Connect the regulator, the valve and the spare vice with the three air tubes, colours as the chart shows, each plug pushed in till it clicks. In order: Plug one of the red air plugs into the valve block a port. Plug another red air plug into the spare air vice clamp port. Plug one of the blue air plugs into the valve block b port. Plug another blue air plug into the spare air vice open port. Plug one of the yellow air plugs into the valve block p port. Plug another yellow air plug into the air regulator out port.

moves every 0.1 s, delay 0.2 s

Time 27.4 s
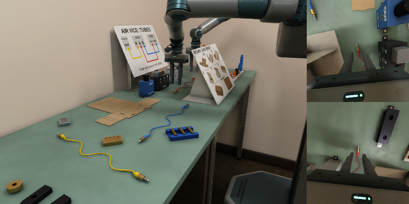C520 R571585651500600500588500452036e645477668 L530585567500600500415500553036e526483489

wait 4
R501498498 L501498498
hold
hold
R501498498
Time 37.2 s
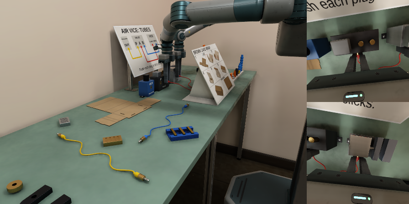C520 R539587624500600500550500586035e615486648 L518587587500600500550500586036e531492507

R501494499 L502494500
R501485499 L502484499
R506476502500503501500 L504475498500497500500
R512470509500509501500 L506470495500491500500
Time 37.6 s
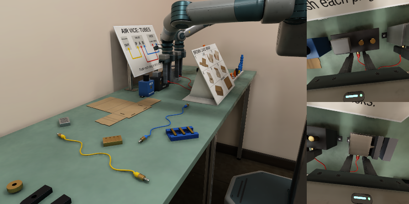C520 R540587624500600500550500586036e615486647 L518587587500600500550500586036e531492507

R520471517500516500500 L509471494500484500500
R526474525500522500500 L511473493500477500500e498482493
R530478530500525500500 L512475492500473500500e498482494
R531479533500527500500 L513476492500471499500e499480493
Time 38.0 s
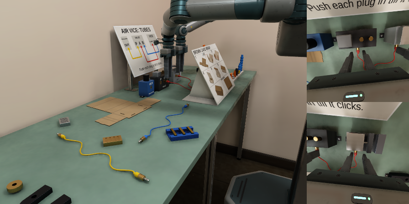C520 R544577628500600500561500579036e622478654 L520577586500600500539500592036e530484504

R531479533500528499500 L513476492500470499500
R531479532500528499500 L513477491500470499500
R530479531500527500500e531486517 L512478491499472500500
R529480530500526500500e530486515 L511481492499476500500
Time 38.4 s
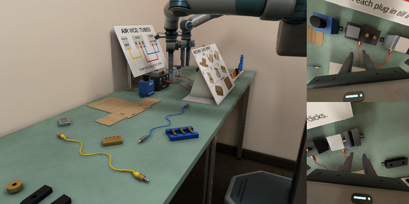C520 R553571638499600501581500559036e631474660 L524570584500600500509500600036e529478501

R525483525500522500500 L508486495500483500500
R519487518500516499500 L504492497
R511492510500509499500
R505496504 L500499498500499499500
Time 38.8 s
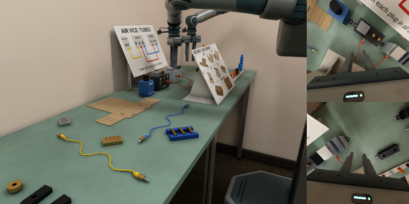C520 R563564649499600501595501530036e643468666 L528563581500600500478500598036e529472499

R501498501500502500500
R501499499
hold
hold
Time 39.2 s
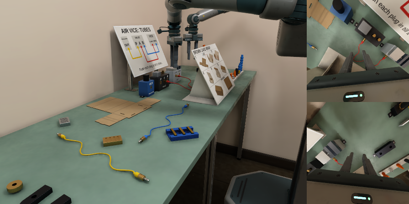C520 R566562652500600500598500522036e646467667 L528562581501600500475500597036e529472498

hold
hold
B499505500
B498515500
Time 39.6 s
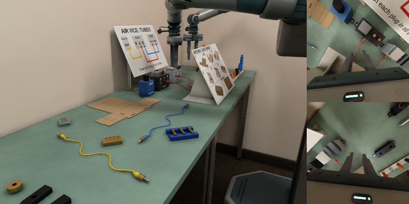C520 R566562652500600500598500521036e646467667 L528562581501600500475500597036e529472498

R500498497 B497527499
B496537499
B495546500
B494554500
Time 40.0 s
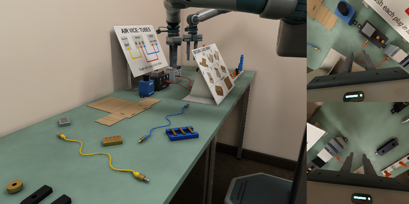C520 R564563646500600500598500521036e644467662 L525562575501600500475500597036e527472493

B493560499
B493564499
B493566499
B492567499
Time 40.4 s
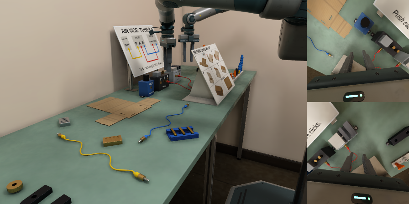C520 R554562623500600500598500521036e635467641 L515562552501600500476500597036e518472472

B492566500
B493563500
B494558499
B494551499
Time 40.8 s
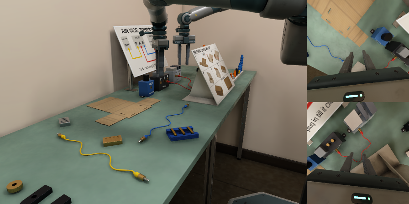C520 R543562597500600500598500521036e624467615 L504562526501600500476500597036e506472447

B495543500
B496534500
B497524500
B499512500
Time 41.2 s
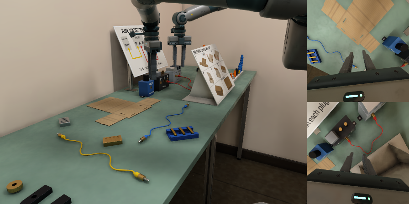C520 R534562576500600501598500521036e614467591 L495562505501600501476500597036e496472423

B499506500
B498511502
B496524504
B494537507
